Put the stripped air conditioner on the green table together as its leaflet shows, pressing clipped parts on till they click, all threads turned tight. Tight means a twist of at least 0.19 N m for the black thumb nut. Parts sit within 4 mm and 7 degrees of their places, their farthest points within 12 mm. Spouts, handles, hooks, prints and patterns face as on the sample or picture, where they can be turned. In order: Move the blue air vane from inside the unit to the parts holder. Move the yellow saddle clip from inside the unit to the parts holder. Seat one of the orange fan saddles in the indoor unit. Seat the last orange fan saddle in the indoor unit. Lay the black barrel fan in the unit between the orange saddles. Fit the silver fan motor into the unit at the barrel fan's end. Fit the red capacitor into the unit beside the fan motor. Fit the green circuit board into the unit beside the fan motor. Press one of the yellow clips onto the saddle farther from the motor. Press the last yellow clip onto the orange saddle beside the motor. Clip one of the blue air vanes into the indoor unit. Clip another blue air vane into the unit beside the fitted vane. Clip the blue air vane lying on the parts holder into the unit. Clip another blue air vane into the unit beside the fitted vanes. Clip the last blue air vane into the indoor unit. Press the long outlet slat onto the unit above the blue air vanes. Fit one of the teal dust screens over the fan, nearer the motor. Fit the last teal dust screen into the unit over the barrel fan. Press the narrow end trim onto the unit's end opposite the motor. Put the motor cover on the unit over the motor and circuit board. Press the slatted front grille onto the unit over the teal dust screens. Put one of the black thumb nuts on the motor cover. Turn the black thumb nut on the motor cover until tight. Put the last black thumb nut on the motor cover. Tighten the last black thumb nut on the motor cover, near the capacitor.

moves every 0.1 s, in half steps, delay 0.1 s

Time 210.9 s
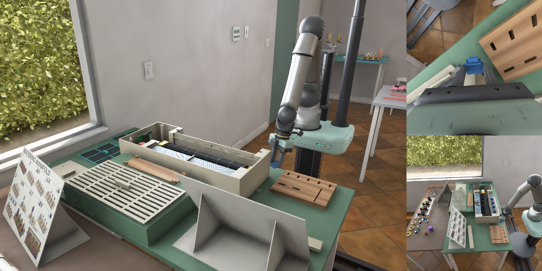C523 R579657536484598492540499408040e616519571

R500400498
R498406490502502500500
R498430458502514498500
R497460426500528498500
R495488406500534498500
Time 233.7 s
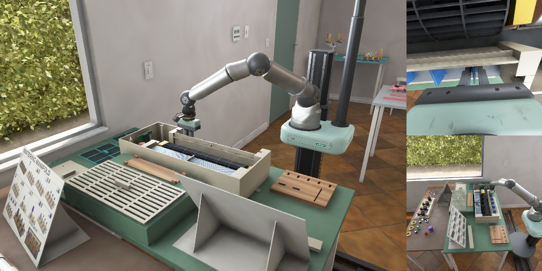C523 R482658589498600498419499559016e561557570

R500486500
R500470500
R500450500
R502436498500498500500e518474499
R520434495498482496500
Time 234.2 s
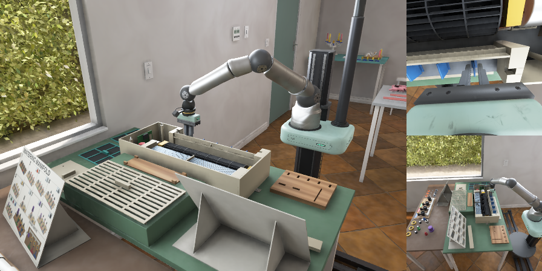C523 R482647589498600498419499558016e564552570

R540444489496462494500
R552462488492448492500
R561482486490438490500
R563496486488434492500
R563504484486434491500e521472517
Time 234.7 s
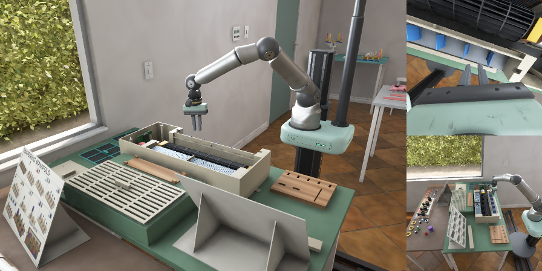C523 R496639585508599492401508511016e572540576

R561508484486436493500
R559512484484436493497
R556520488480436495497
R550536488480436497500
R546548488480438497500
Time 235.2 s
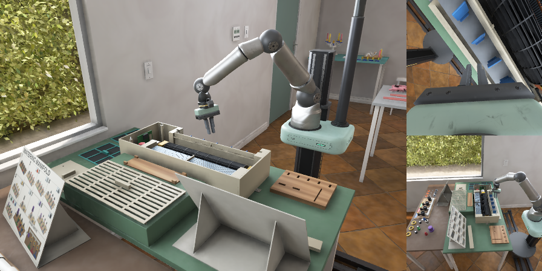C523 R513644581520597484414509449013e574535582

R542552488478442497500e481510513
R534546491482452499500
R526536493486466499500
R514520499492480500500
R504508500498492500500
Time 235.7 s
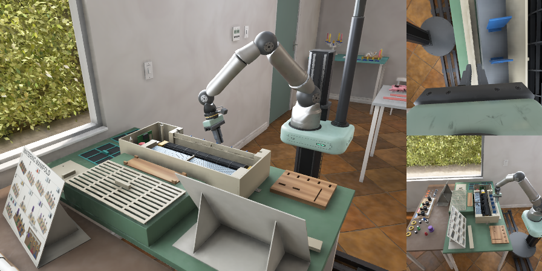C523 R521655579528594480441500419013e570538585

R502502500500498500500
hold
R500500500
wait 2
R500512500
R500526500
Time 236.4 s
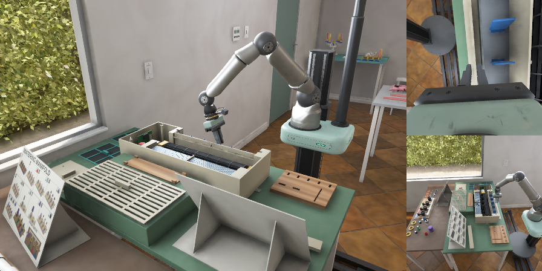C523 R521656579528594480442500419013e569538585

R500538500
R500546500
R500548500
R498544500
R500534500e482518509
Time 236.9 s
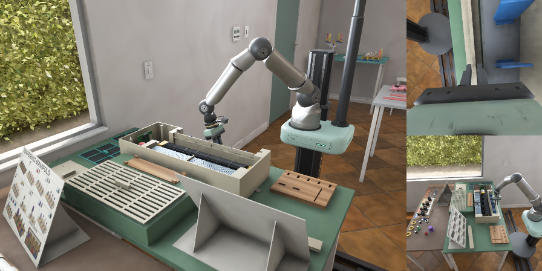C523 R521668579528594480442500419013e563545584

R500524500e487510516
R500512500
hold
R500500500
R500500500500500500487
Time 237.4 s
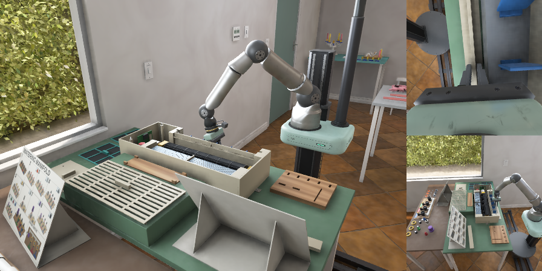C523 R521671579528594480442500419013e562546586

hold
hold
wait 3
R500486500
R500468500
R500440500
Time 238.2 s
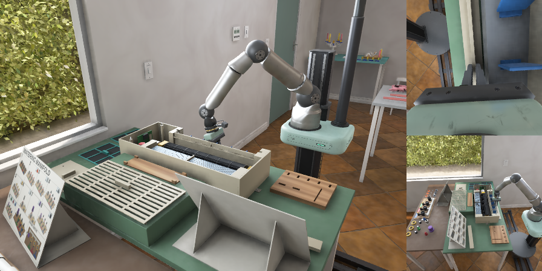C523 R521669579528594480442500419007e563544586

R500416500
R500400500
R500394500e552450506
R498392500e552454506
R496398490e544464508
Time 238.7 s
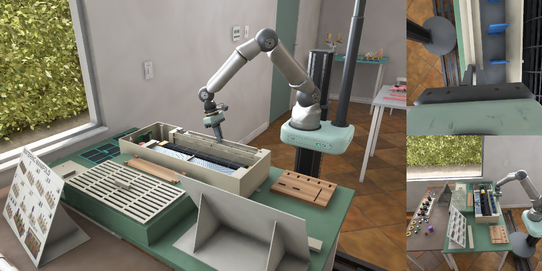C523 R521644579528594480442500419007e576531589

R481436465e518488495
R468478439e491514478
R468512439500502500500
R478526457
R487520475
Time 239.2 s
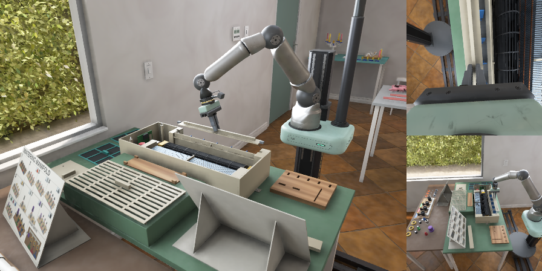C523 R515634567528594480441500419007e575533584

R494510490
hold
hold
R500500500
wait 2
R500510500
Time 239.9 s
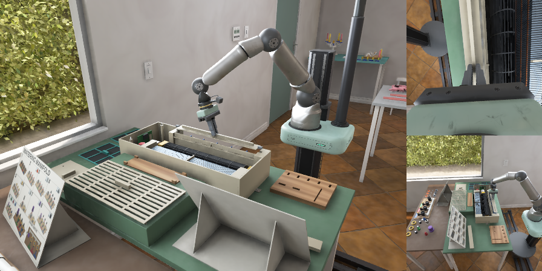C523 R514637565527594480441500419007e574534584

R500522502
R500524502500500498500
R500520500
R500518498
R500518500
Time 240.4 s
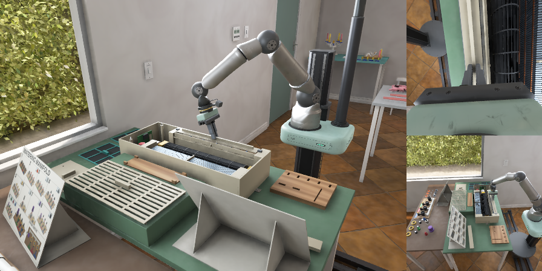C523 R514642565528594480441500419007e572537583

R500518500
R500518500
R500522500
R500528500
hold
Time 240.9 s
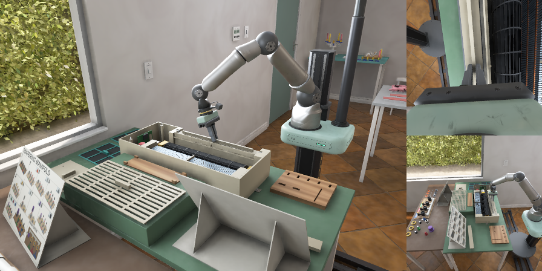C523 R514644565528594479441500419007e571538583

hold
R500534500
R500538500
hold
hold
R500516500
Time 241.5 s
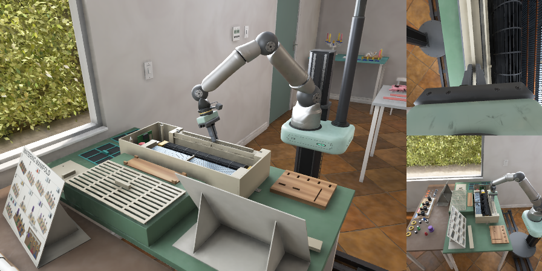C523 R514644565528594479441500419007e570538583

R500498500
R500494500
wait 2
R500498500502500500513
R500500500
hold
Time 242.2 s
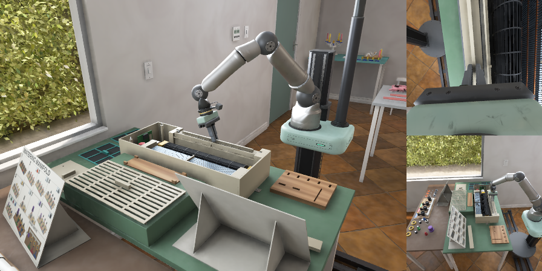C523 R514644565528594480441500419020e571537584

hold
hold
R500488500
R500472500e514488499
R500444500e524480501
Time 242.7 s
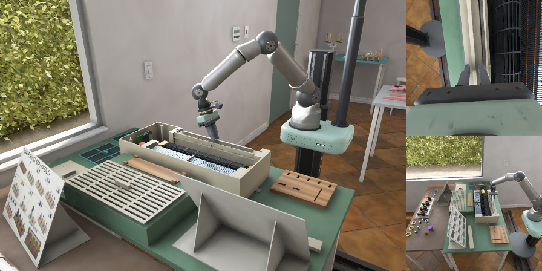C523 R514641565528594480441501419020e572536583

R500422500e530472507
R500404502e534468513
R500398500e533470515
R500394500e532474513
R500394500e530478513
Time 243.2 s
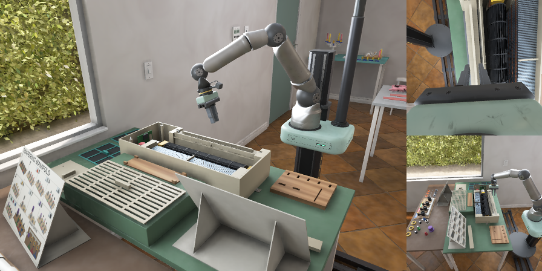C523 R514615565528594480441500419020e582528587

R500394500e524482513
R500394500e520484511
R500394500e516488509
R500396500
R498396500
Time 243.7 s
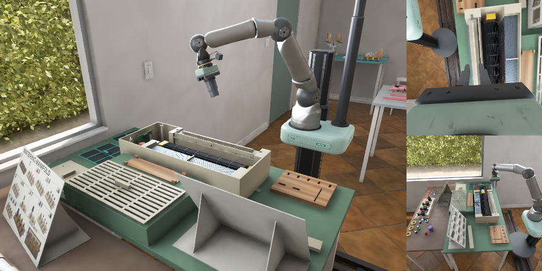C523 R514584565528594480441501419020e587524590

R498396500
R500396500
R500402500
R500434500
R500470498
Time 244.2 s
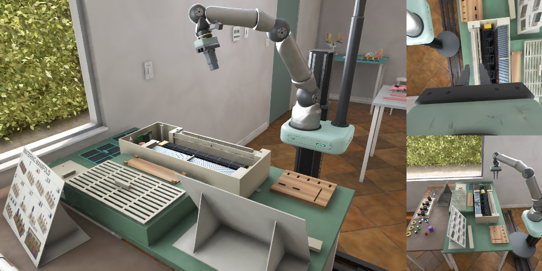C523 R514558565528594480441501419020e584525591

R498486498
R498488500
R498486500e494502512
R500488498e489502526
R500490500500498498500e483504539
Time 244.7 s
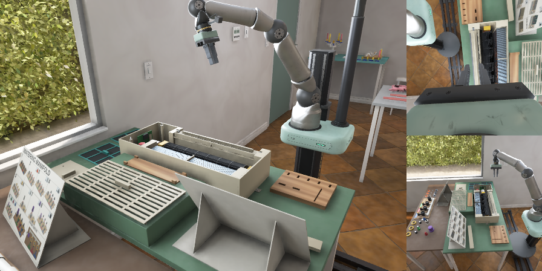C523 R514554565528594480441501419020e582526594

R500486500500500500500e480506549
R500484502e484504545
R502488500e487506534
R500494498e489506526
R500496500498500500500e493504516
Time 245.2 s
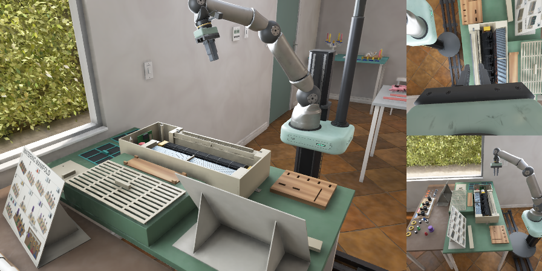C523 R514551565528594480441501419020e577528604

hold
hold
hold
hold
B500496500
B500489500
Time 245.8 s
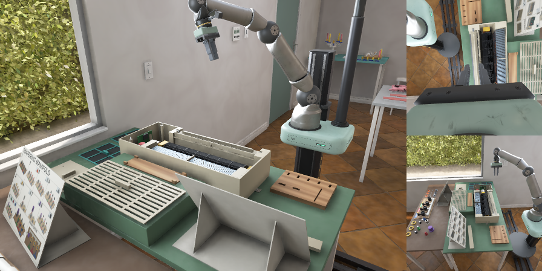C523 R514551565528594480441500419020e577528605

B500479500
B500471500
B500463500
B500456500
B499449500
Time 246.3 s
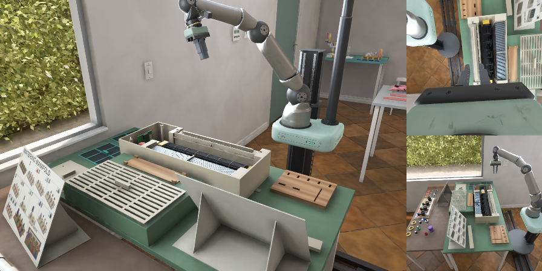C523 R499551576528594480441500419020e563528615

B499444500
B501440500
R498502498 B500436500
B499434500
B500433500
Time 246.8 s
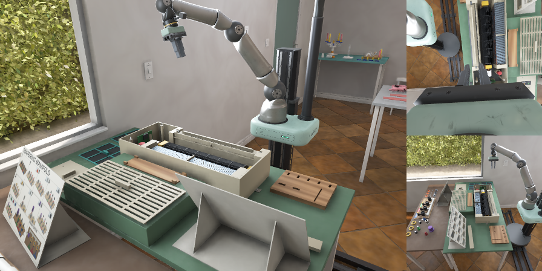C523 R472551597528594480441500419020e535528636

B500432501
B500433501
B500436500
B500439500
B500443500
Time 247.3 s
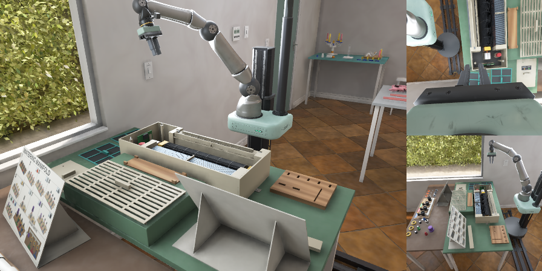C523 R442551617528594480441500419020e505528657

B500448500
B499454500
B499461500
B501469500
B500477500
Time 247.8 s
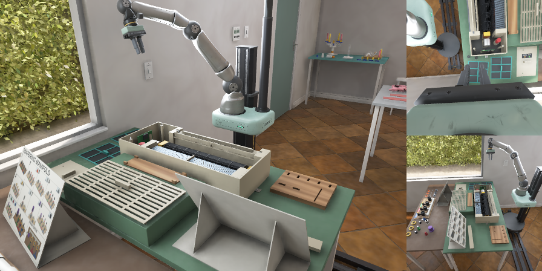C523 R422551632528594480441500419020e485528671

B499486500
B500494500
hold
hold
hold
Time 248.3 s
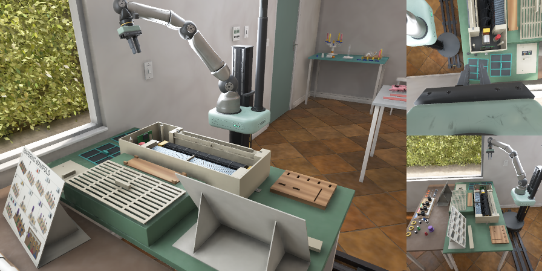C523 R419551634528594480441500419020e482528674

hold
hold
R498512502
R494528504502502502503
R490552506506502506500
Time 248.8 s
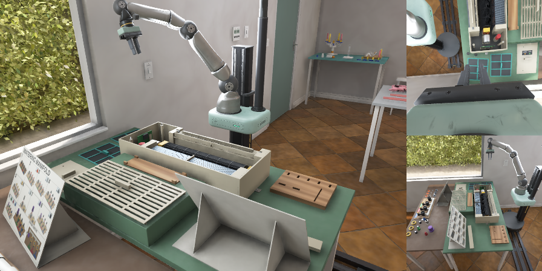C523 R418554635527594480441500420023e483527675

R486574507506502508500
R484592509506504508500
R482600511508506510503
R480602511510504510500
R480602511510504510500
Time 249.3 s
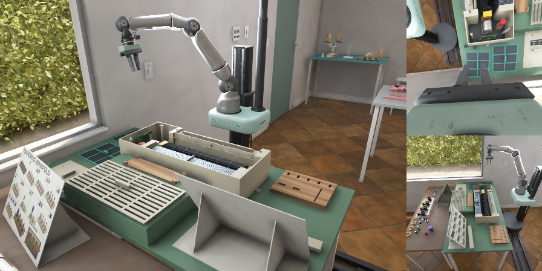C523 R414579637519597486438501422026e487524677

R480602511508504510500
R482602511508504512504
R480602511510504512500
R482600511510504510500
R482602511508504510500
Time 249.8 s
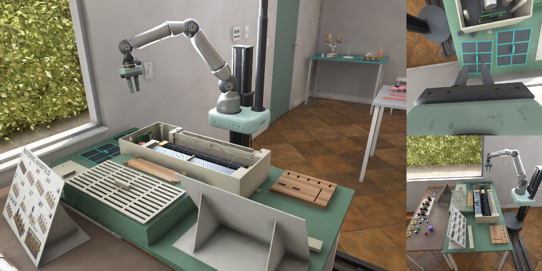C523 R408608640509599494435501424030e484526676

R480602511508504510503
R482602509508504508500
R482602509506504506500
R484600509504502506500
R484600509
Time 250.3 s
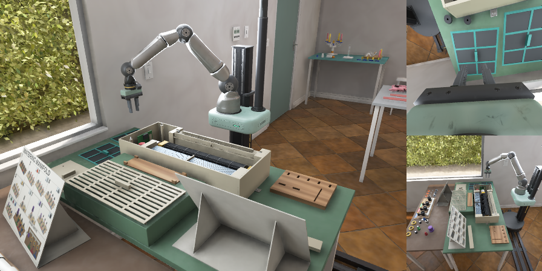C523 R403637643502600500432501426033e475534674

R486598509502500502500
R486594509
R488576506500500502500
R490554504
R496530504
